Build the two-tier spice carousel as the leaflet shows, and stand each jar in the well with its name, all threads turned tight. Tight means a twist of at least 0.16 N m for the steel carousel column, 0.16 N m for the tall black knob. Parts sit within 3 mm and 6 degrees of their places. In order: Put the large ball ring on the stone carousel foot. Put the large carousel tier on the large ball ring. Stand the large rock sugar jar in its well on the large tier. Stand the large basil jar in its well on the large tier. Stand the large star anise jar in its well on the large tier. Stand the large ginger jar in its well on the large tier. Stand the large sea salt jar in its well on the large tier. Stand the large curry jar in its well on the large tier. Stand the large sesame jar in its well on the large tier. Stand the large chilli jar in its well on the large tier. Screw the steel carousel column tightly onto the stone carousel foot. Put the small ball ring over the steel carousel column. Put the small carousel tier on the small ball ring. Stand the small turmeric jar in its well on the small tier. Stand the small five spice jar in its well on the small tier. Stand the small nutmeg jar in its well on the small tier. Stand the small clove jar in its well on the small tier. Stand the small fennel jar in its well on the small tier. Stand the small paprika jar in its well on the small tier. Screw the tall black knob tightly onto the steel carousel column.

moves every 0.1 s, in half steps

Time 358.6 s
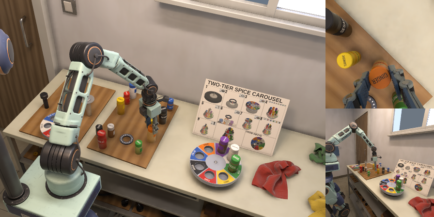C544 R504806529509599507563500422039e444677489

R515482496
R537464490
R571460479
R600468470
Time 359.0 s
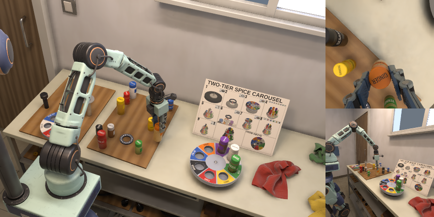C544 R512800527509599507563500422039e447675486

R617470465501502502500
R618470462500502500500e564522493
R616468463
R613470466
